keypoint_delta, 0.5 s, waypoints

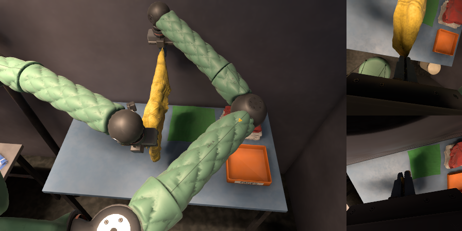R -52 686 927, 4 99 14, 100 -3 -9, 4. L -96 686 441, 14 93 35, 99 -10 -11, 3. Base. Camera 1097, -1 77 63, 100 1 0

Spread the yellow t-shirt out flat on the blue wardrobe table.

R459569504523500499532494498 L466565518519504473511509474 B500500500
